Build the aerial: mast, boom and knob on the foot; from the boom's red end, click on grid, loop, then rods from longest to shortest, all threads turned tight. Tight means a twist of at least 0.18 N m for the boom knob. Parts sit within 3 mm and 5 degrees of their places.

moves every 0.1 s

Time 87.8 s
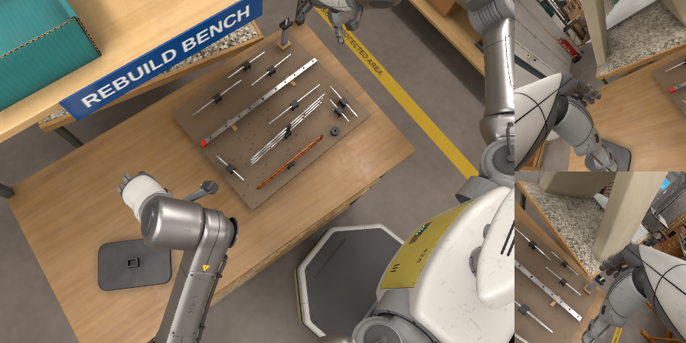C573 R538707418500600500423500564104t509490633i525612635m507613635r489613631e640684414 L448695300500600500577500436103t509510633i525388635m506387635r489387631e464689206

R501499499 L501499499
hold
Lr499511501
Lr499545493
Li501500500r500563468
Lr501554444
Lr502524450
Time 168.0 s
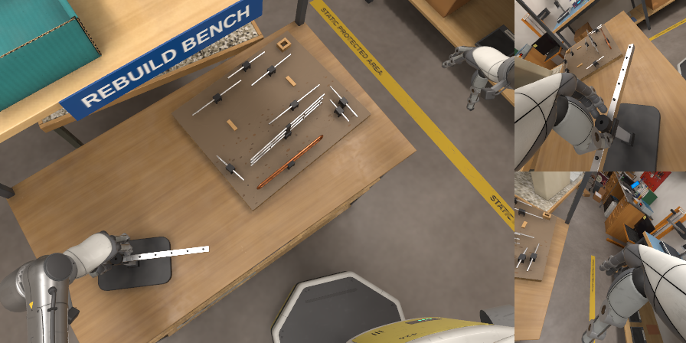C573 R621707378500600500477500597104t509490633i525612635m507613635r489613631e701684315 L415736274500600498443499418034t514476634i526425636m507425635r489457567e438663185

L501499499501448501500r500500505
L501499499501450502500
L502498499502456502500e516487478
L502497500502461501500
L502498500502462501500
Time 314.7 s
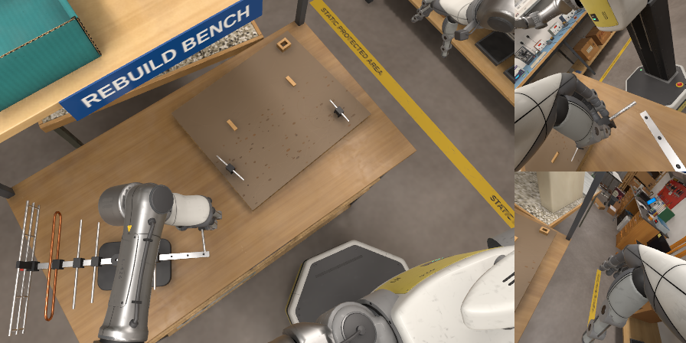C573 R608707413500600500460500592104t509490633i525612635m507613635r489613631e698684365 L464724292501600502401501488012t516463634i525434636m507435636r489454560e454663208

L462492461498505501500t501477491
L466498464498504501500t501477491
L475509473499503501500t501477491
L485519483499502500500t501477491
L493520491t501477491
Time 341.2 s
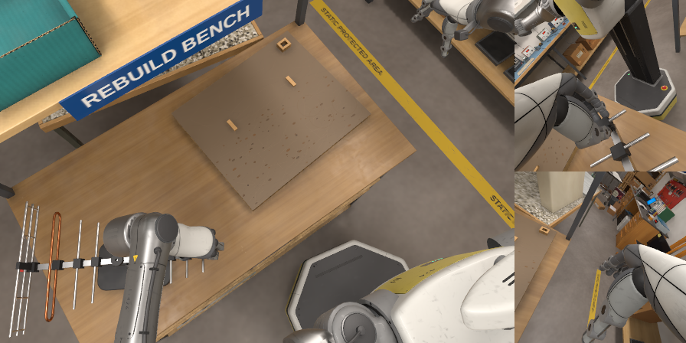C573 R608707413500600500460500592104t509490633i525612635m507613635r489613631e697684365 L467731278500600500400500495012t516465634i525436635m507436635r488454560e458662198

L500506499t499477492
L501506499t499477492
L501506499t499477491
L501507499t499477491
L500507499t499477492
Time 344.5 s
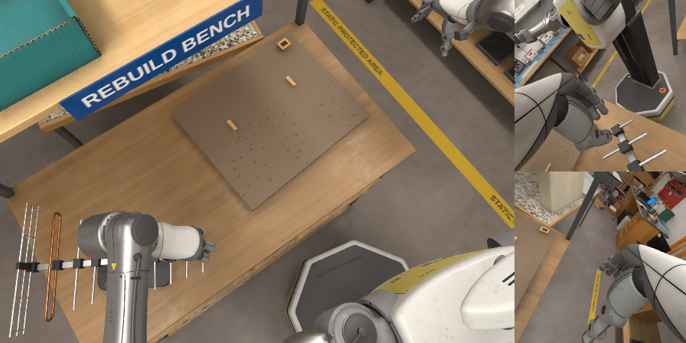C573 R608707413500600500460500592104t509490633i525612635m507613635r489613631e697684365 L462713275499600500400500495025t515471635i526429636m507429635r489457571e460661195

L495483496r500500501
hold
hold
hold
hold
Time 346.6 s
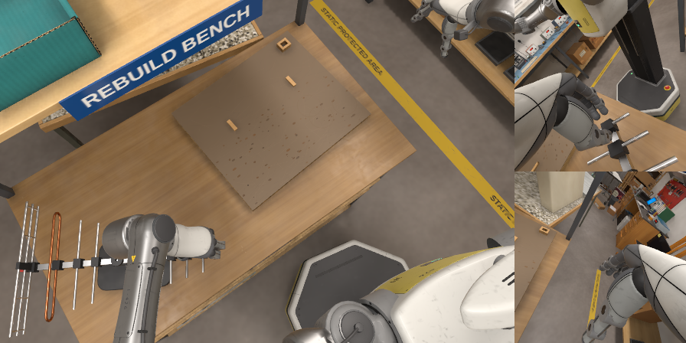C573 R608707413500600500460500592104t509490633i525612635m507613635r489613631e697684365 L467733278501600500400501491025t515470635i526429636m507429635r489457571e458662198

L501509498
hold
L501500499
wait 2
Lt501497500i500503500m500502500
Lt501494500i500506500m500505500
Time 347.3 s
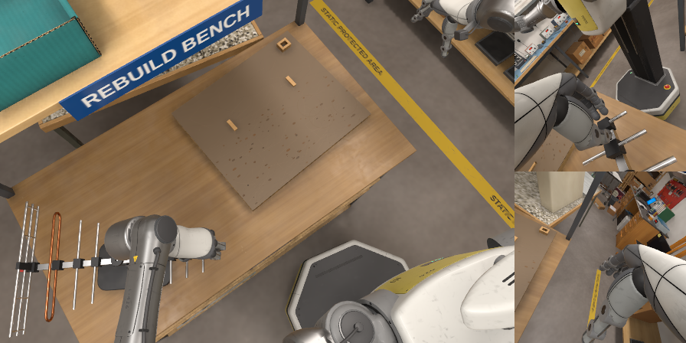C573 R608707413500600500460500592104t509490633i525612635m507613635r489613631e697684365 L467735278501600500400501491024t515470635i526429636m507429635r489457571e458662198

Lt501494500i500506500m500505500
Lt501494500i500506500m500505500
Lt500500499i500506500m500505500
Lt500497499i500502499m500501499
Lt501488497i499505498m499504498r500500499
Lt503478493i498508496m499507496r500500497
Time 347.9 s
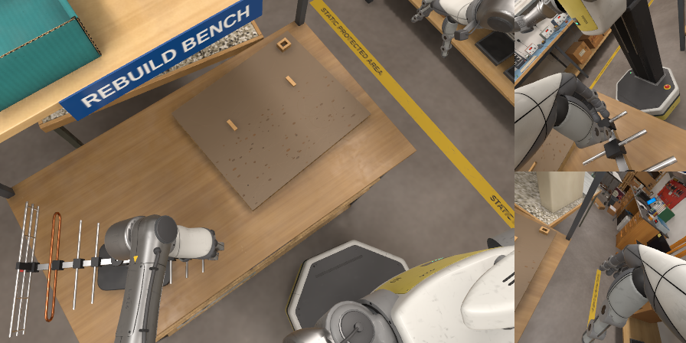C573 R608707413500600500460500592104t509490633i525612635m507613635r489613631e697684365 L467735278501600500400501491015t516467635i526436636m507435635r489457571e458662198

Lt503472490i497512496m499511495
Lt503474490r500500497
L502499498t503475490r500500497
Lt502475490i498512495r500500497
L502499498t502475490r500500497
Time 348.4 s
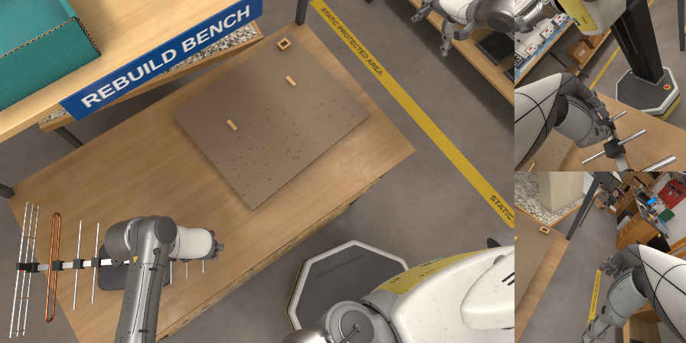C573 R608707413500600500460500592104t509490633i525612635m507613635r489613631e697684365 L467735277501600500400501491012t516465634i525436635m506436635r489457566e458662198

L501499498t502475491r500499497
L501499498t502475491r500499497
Lt502475491r500499497
Lt502475491
L501499500t502475491r500499498
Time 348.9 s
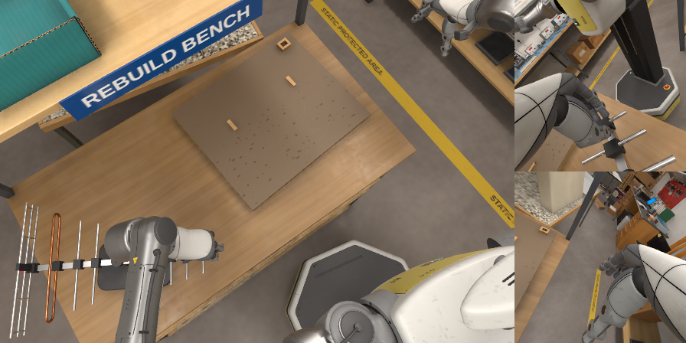C573 R608707413500600500460500592104t509490633i525612635m507613635r489613631e697684365 L467735277501600501400501491012t516465634i525436635m506435635r489456562e458662197

Lt502475491
L501499500t502475491r500498499
Lt502475491
Lt501475491
Lt501475491
Lt501481494i499509497m500508497
Lt500493498i500503499m500503499
Lt500501500i500499500m500499500
hold
Li499499500m500499500
Lt500500499m500499500
Lt500502500i500497500m500497500
Lt499504500i500495500m500495500r500501503
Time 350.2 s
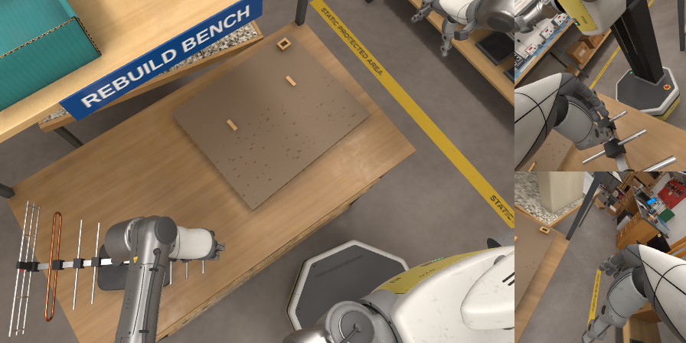C573 R608707413500600500460500592104t509490633i525612635m507613635r489613631e697684365 L467735277501600500400501491019t516468634i525433635m507432635r489453560e458662198

Lm500496500r500501506
Lt500502500i500497500r500501506
L501498499r500501506
L501494499r500502505
L501489499
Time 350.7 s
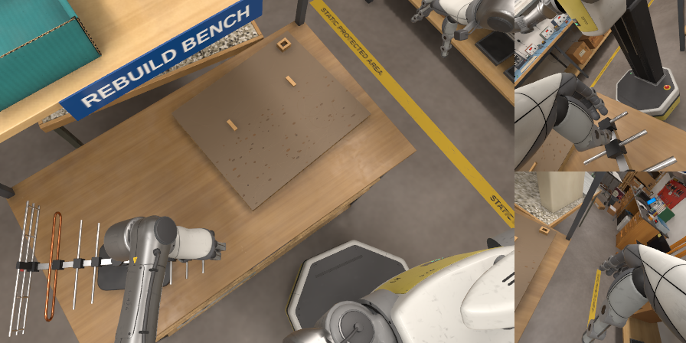C573 R608707413500600500460500592104t509490633i525612635m507613635r489613631e697684365 L467734277501600500400501491025t515470634i525429635m507429635r489456569e458662197

L501484500r500501502
L502480500
L507475500
L515471500
L530473500
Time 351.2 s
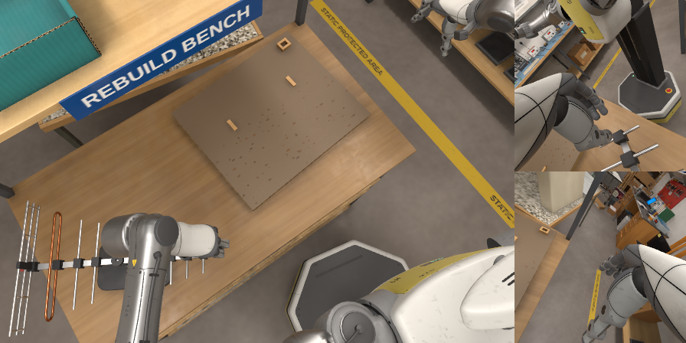C573 R608707413500600500460500592104t509490633i525612635m507613635r489613631e697684365 L471722278500600501400500491025t515470634i525429635m507429635r489457571e460661195

L543478500500500500500
L551483501
L553485501
L553487502
L551488502
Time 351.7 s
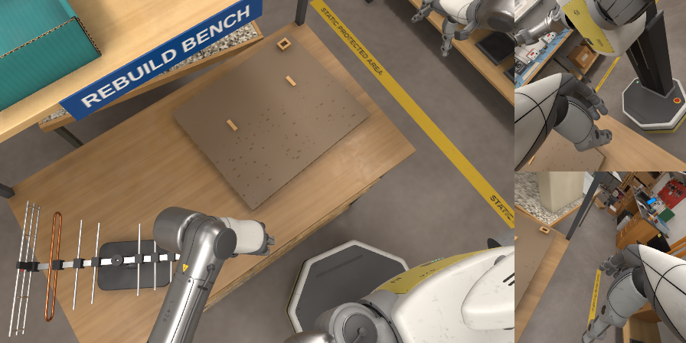C573 R608707413500600500460500592104t509490633i525612635m507613635r489613631e697684365 L494714278499600500400499491025t515470634i525429635m507429635r489457571e461660194

L541490501
L528493500
L514497499
L505499499
hold
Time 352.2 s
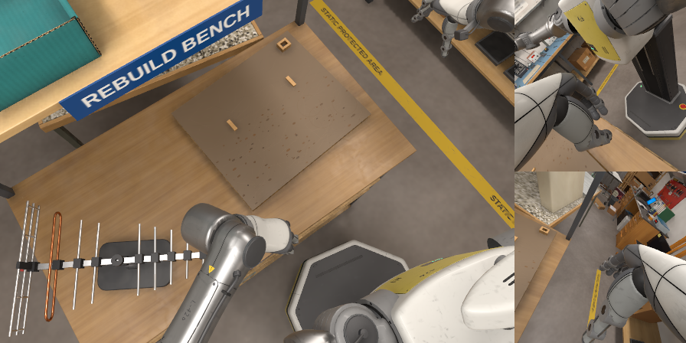C573 R608707413500600500460500592104t509490633i525612635m507613635r489613631e697684365 L507712279500600501400500491025t515470634i525429635m507429635r489457571e460659197

hold
L491503499
L479507499
L466512498
L457516497
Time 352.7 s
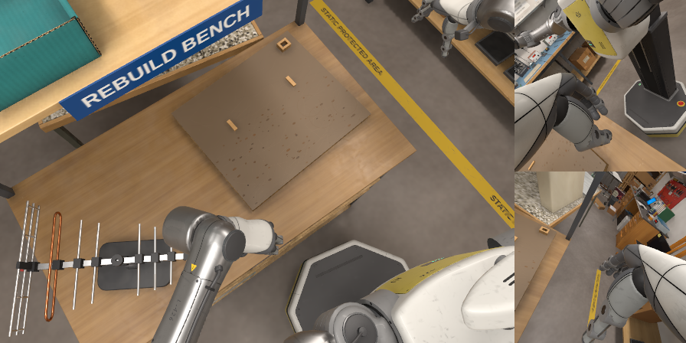C573 R608707413500600500460500592104t509490633i525612635m507613635r489613631e697684365 L496715279501600501400501491025t515470634i525429635m507429635r489457571e460659195

L451519496
L450519497
L452518498
L455517498499500502500
L465513498
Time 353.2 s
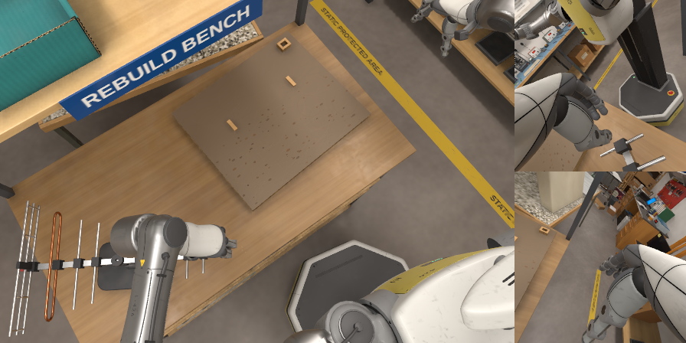C573 R608707413500600500460500592104t509490633i525612635m507613635r489613631e697684365 L472725278502600500400502491025t515470634i525429635m507429635r489457571e460660195

L476508498
L488503498
hold
hold
hold
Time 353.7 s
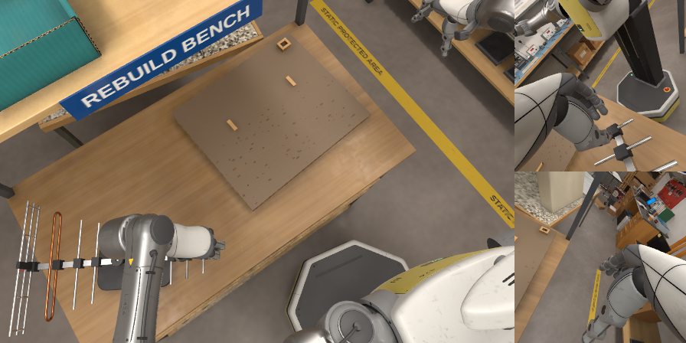C573 R608707413500600500460500592104t509490633i525612635m507613635r489613631e697684365 L467727277500600500400500491025t515470634i525429635m507429635r489457571e459661196

L501506500501501501500
L501513501
L501516500
L500515499
L500512499
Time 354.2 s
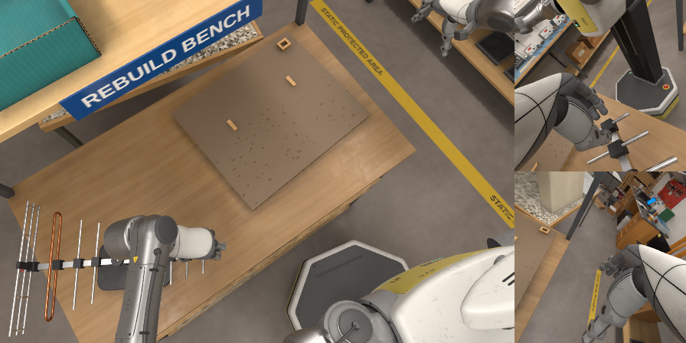C573 R608707413500600500460500592104t509490633i525612635m507613635r489613631e697684365 L467733277500600501400500492025t515470634i525429635m507429635r489457571e459661197

L501509499
hold
L501501499
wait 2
Lt500498500i500502500m500502500
Lt501495500i500505500m500505500
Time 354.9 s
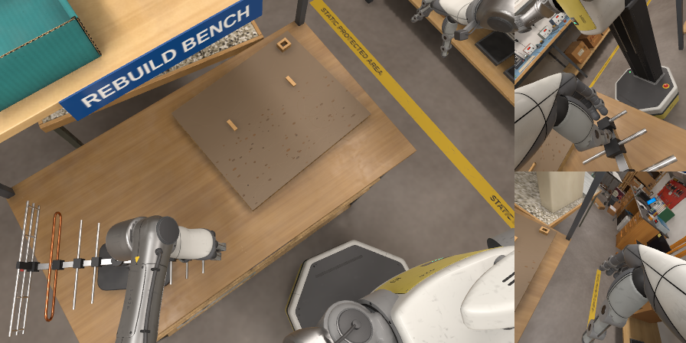C573 R608707413500600500460500592104t509490633i525612635m507613635r489613631e697684365 L467735277500600501400500492023t515469634i525430635m507430635r489457571e458662198

hold
Lt501495500i500505500m500505500
Lt500501500i500505500m500505500
Lt500501500i500505500m500502500
Lt501494499i500502499m500502499
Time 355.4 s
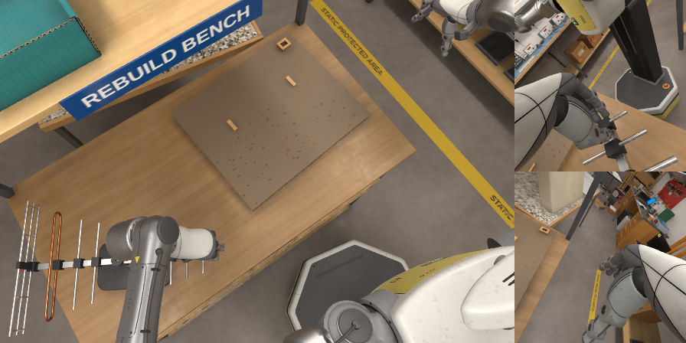C573 R608707413500600500460500592104t509490633i525612635m507613635r489613631e697684365 L467735277500600501400500492016t515468635i525436636m507435636r489457571e458662198

Lt502483496i499505498m500505497r500500498
Lt503475491i498509496m499509495r500500497
Lt503475491i498511496m499511495r500500497
Lt503476491i498512496m499512495r500500497
L502501499t502476491r500500497
L502503499t502476491r500500497
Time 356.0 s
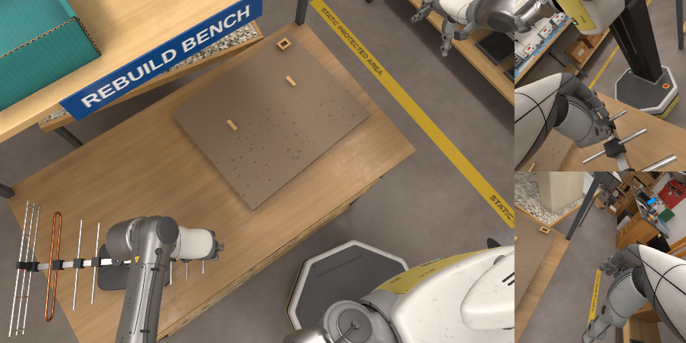C573 R608707413500600500460500592104t509490633i525612635m507613635r489613631e697684365 L467736277500600501400500492012t516464634i525436635m506435635r489457566e458662198

L501504499t502476491r500499497
L501506498t502475491r500499497
L501507498t502475491r500499497
Lt502476491
L499504498t502476491i498513495r500499498
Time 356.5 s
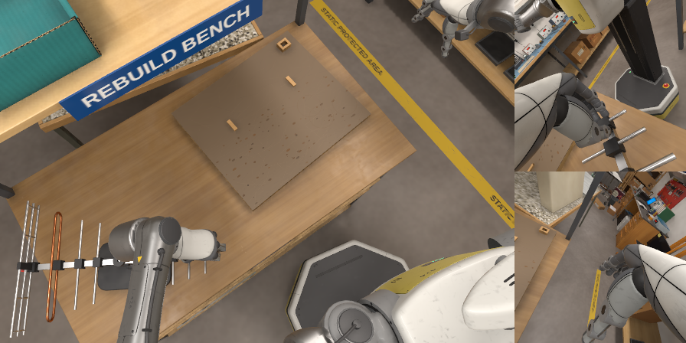C573 R609707413500600500460500592104t509490633i525612635m507613635r489613631e697684365 L468737277500600501400500492012t516463634i525435636m506435635r489455562e458662198

L498501497t502477491m500513494
L498498498t502478492r500498499
L499495499t501478492
L499495499t502478492
L500495499t502477491
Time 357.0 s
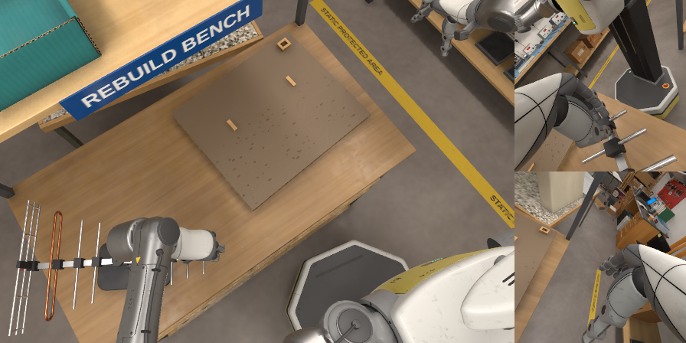C573 R608707413500600500460500592104t509490633i525612635m507613635r489613631e697684365 L467736277500600501400500492012t516465634i525436635m508436635r489453560e458662197

Lt502476491i498511496m498511495
Lt502476491
Lt502476491
Lt502476491
Lt501481494i499509497m500509497
Lt500494498i500503499m500503499
Lt500501500i500499500m500499500
hold
Li500499500m500499500
Lt500500499i500499500m500499500
L501499499t500502500i500497500m500497500
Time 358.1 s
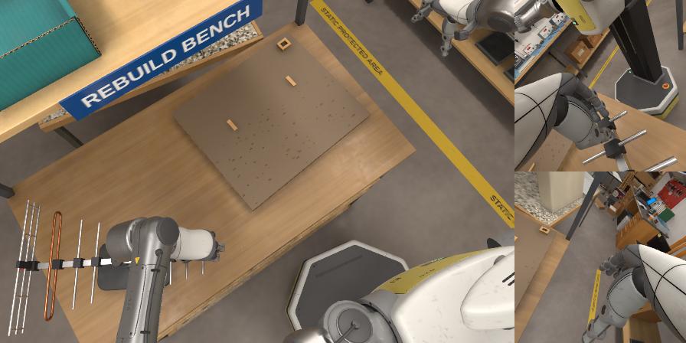C573 R608707413500600500460500592104t509490633i525612635m507613635r489613631e697684365 L467735277500600501400500492017t516468634i525434635m506434635r489453560e459662197

Lt499504500i500495500m500495500r500501503
Li500495500r500501506
Lt500501500r500501506
L501498499r500501506
L501494499m501500500r500502505
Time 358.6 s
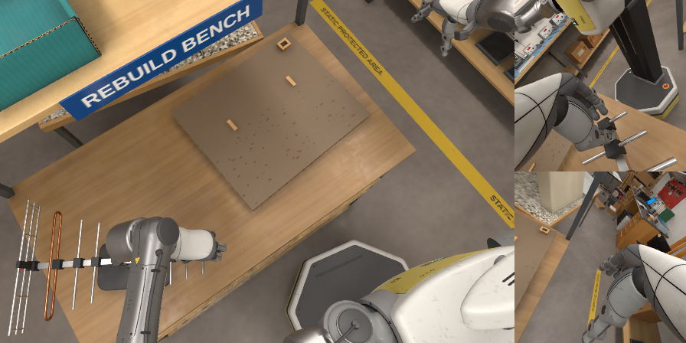C573 R608707413500600500460500592104t509490633i525612635m507613635r489613631e697684365 L467735277500600501400500492025t515470634i525429635m506429635r489455568e459661197

L501489499r500502504
L501484500
L501480499
L505476495
L511474489e507499487
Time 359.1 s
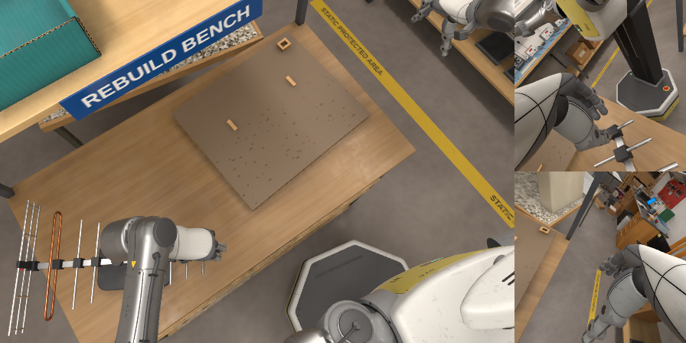C573 R608707413500600500460500592104t509490633i525612635m507613635r489613631e697684365 L468727276500600501400500492025t515470634i525429635m507429635r489457571e460660195

L523477480e512499479
L533482474e516498473
L541487473
L546489478
L550491488
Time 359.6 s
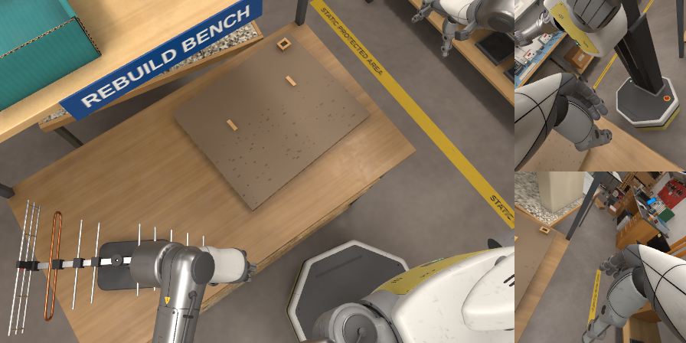C573 R608707413500600500460500592104t509490633i525612635m507613635r489613631e697684365 L487717264499600501400499492025t515470634i525429635m507429635r489457571e469659182

L549491497
L536494503
L522496505
L514497506e500486510
L513497506e506474511
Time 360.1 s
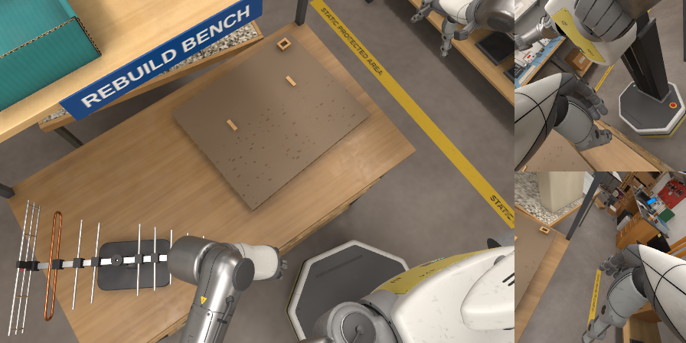C573 R608707413500600500460500592104t509490633i525612635m507613635r489613631e697684365 L501715266499600501400499492025t515470634i525429635m507429635r489457571e469657182

L514497506e507472512
L514496507e505477512
L514497507e504481513
L518496514e495489520
L525494522e480503530
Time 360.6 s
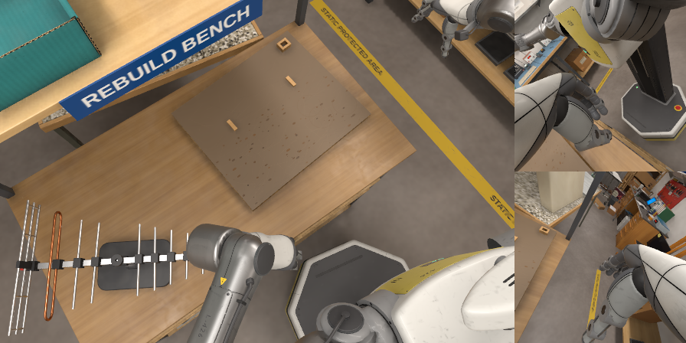C573 R609707413500600500460500592104t509490633i525612635m507613635r489613631e697684365 L510713272499600500400499492025t515470634i525429635m507429635r489457571e471646190

L524494523e471519532
L515496516e474526523
L508497509e484518514
L505497506e496501509
L506498505e501492508
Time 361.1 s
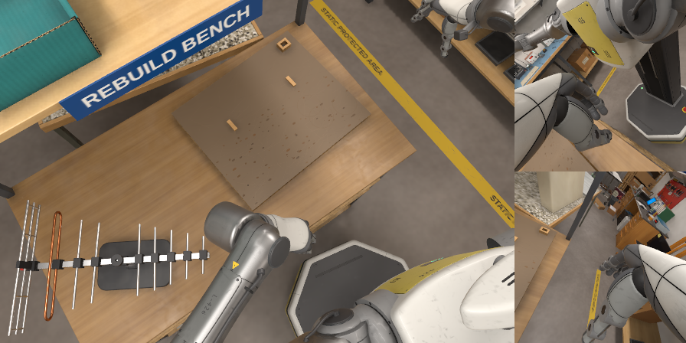C573 R608707413500600500460500592104t509490633i525612635m507613635r489613631e697684365 L516712279499600500400499492025t515470634i525429635m507429635r489457571e462652200

hold
hold
hold
hold
hold
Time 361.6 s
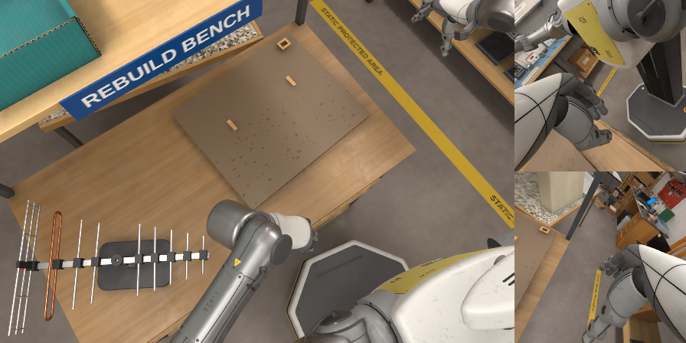C573 R608707413500600500460500592104t509490633i525612635m507613635r489613631e697684365 L517712280500600501400500492025t515470634i525429635m507429635r489457571e462652201

hold
hold
L500499497
hold
hold
hold
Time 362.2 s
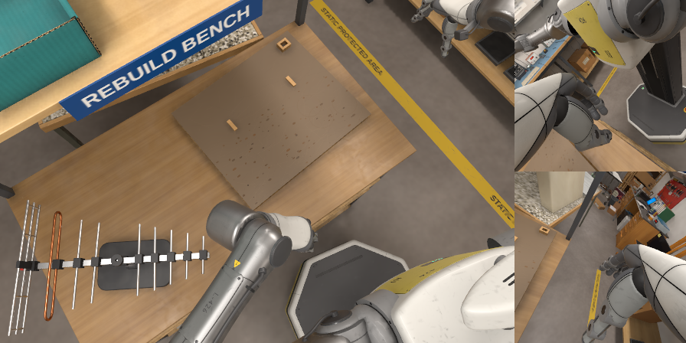C573 R608707413500600500460500592104t509490633i525612635m507613635r489613631e697684365 L517712280500600501400500492025t515470634i525429635m507429635r489457571e461653201

L500500498
hold
hold
hold
L500499498
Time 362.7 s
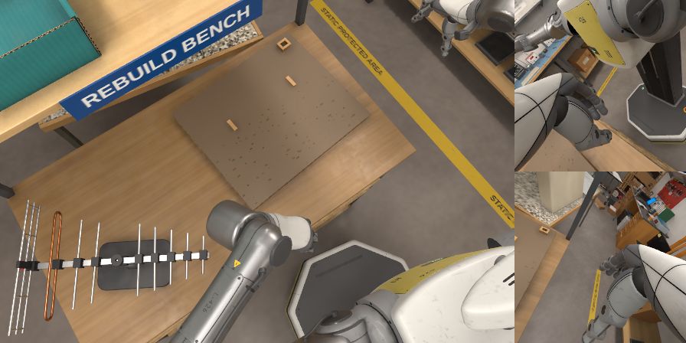C573 R608707413500600500460500592104t509490633i525612635m507613635r489613631e697684365 L517712280500600501400500492025t515470634i525429635m507429635r489457571e461653201

done
